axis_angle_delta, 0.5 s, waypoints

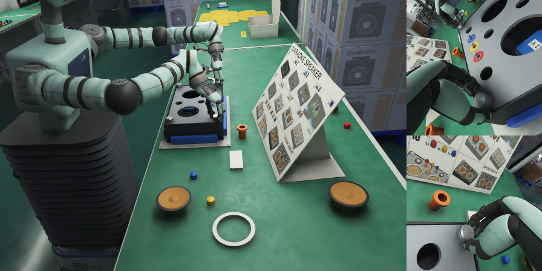R 615 -138 96, 0 0 -100, 72 -70 0, 12, tips 8 27 103, 19 54 105, 4 49 103. L 619 143 98, 1 0 -100, -21 98 0, 33, tips 13 -17 105, 18 -62 106, 3 -62 105. Base. Camera 672 -1042 612, -10 83 -54, 99 5 -9

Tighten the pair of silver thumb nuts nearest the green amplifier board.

right position: 0.1 0.1 0.0; rotation: 0.00 0.05 1.00 3.2; gripper: 1.3; thumb: 0.0 -0.1 0.0; index: -0.1 0.1 0.0; middle: 0.0 0.2 0.0
left position: 0.0 0.0 -0.1; gripper: 3.3; thumb: 0.0 0.0 0.0; index: 0.0 -0.1 0.0; middle: 0.0 0.0 0.0
base: 0.0 0.0 0.0
